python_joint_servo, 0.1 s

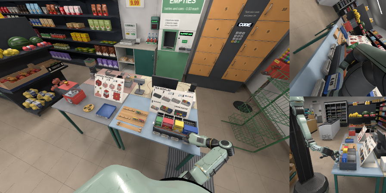R joints 8 22 74 54 -108 -124, 577 104 75, 22 38 -90, -53 82 22, 30, tips 19 23 149, 20 90 150, 8 54 76, -14 52 68. Torso joints 666. Base. Head 51 43. Camera 83 64 896, 46 57 -68, 78 -63 0
arm.servo_j([0.143, 0.388, 1.289, 0.946, -1.891, -2.169])
arm.gripper.move(0.030)
arm.move_thumb(0.019, 0.023, 0.149)
arm.move_index(0.020, 0.090, 0.150)
arm.move_middle(0.008, 0.054, 0.076)
arm.move_ring(-0.014, 0.052, 0.068)
torso.move(0.666)
base.move(0.000, 0.000, 0.000)
head.move(0.894, 0.752)

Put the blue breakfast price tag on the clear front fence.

arm.servo_j([0.147, 0.392, 1.266, 0.930, -1.876, -2.193])
arm.gripper.move(0.014)
arm.move_thumb(0.020, 0.034, 0.148)
arm.move_index(0.021, 0.081, 0.149)
arm.move_middle(0.008, 0.053, 0.076)
head.move(0.893, 0.752)
